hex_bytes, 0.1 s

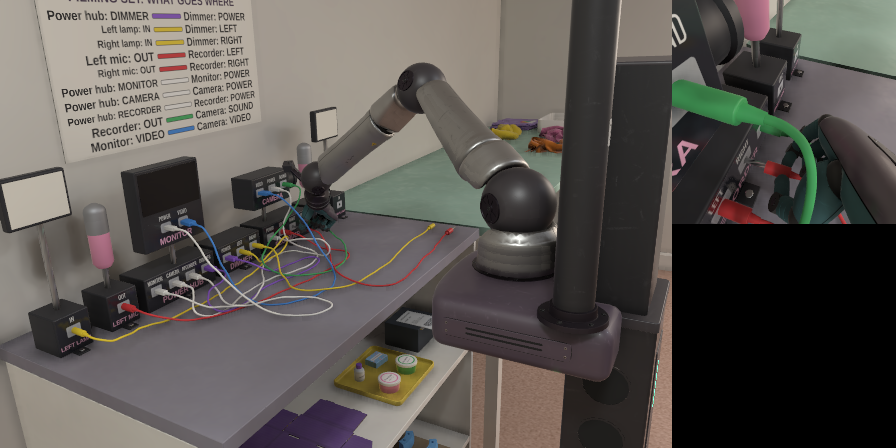R -105 488 1498, -46 86 21, 55 9 83, 2, tips 18 34 106, 18 57 108, 6 45 63, -10 43 56, -22 42 50. Base. Camera 519, -1 30 95, 100 5 0

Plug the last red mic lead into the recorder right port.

805803802800800800FFF800800800800800800800800800800800800800800800800800800
